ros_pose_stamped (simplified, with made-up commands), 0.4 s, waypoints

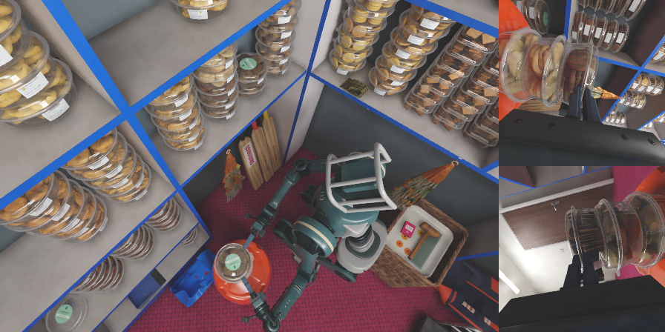R 260 399 629, -12 99 -1, 0 -1 -100, 6. L 161 516 630, 96 -26 -2, 2 0 100, 6. Camera 119 539 1876, 30 -35 -89, -75 -66 0
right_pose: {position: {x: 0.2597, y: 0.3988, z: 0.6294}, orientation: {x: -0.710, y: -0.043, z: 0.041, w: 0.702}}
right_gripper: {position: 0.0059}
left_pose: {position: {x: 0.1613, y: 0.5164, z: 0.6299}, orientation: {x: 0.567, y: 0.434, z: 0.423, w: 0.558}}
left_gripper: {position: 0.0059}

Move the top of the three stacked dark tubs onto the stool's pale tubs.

right_pose: {position: {x: 0.2606, y: 0.3992, z: 0.6273}, orientation: {x: -0.711, y: -0.043, z: 0.032, w: 0.701}}
right_gripper: {position: 0.0239}
left_pose: {position: {x: 0.1607, y: 0.5158, z: 0.6279}, orientation: {x: 0.568, y: 0.432, z: 0.421, w: 0.560}}
left_gripper: {position: 0.0239}
